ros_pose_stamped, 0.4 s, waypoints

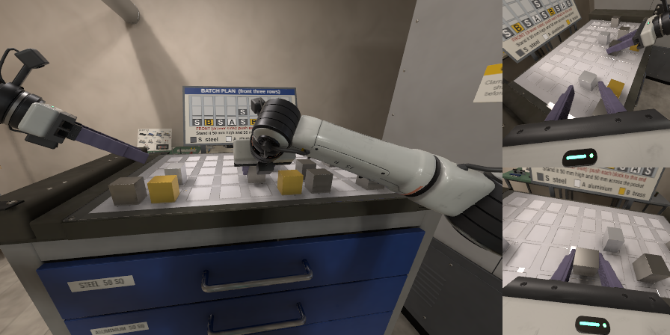R 642 4 275, 81 13 -57, 15 -99 0, 50. L 554 288 344, 58 -58 -57, -71 -71 0, 60. Base. Head 2 19. Camera 164 3 447, 94 3 -33, 3 -100 0
right_pose: {position: {x: 0.6425, y: 0.0039, z: 0.2747}, orientation: {x: -0.885, y: -0.067, z: -0.460, w: 0.036}}
right_gripper: {position: 0.0499}
left_pose: {position: {x: 0.5544, y: 0.2876, z: 0.3438}, orientation: {x: 0.819, y: -0.339, z: 0.427, w: 0.178}}
left_gripper: {position: 0.0603}
base: {forward: 0.0000, left: 0.0000, turn_left: 0.000}
head: {pan: 0.028, tilt: 0.331}

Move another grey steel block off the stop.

right_pose: {position: {x: 0.6404, y: 0.0048, z: 0.2737}, orientation: {x: -0.885, y: -0.068, z: -0.459, w: 0.036}}
right_gripper: {position: 0.0670}
left_pose: {position: {x: 0.5536, y: 0.2877, z: 0.3444}, orientation: {x: 0.819, y: -0.339, z: 0.428, w: 0.177}}
head: {pan: 0.026, tilt: 0.332}
